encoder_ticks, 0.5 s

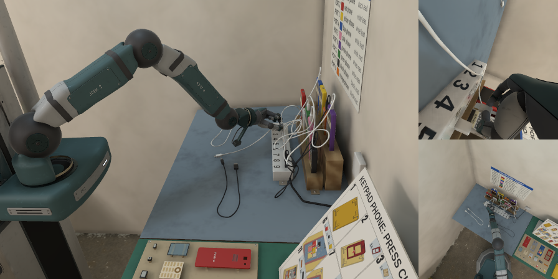R joints -38 59 87 -40 -72, 675 445 73, 92 -1 -39, 4 100 8, 3, tips 18 34 107, 18 59 108, 6 45 63. Torso joints 624. Base. Camera 611 -655 606, -17 87 -46, 99 13 -11
1616,2714,3040,1588,1227,3,18,34,107,18,59,108,6,45,63,624,0,0,2048

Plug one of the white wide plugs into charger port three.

1616,2721,3032,1599,1222,0,20,53,95,22,41,97,6,45,63,624,0,0,2048
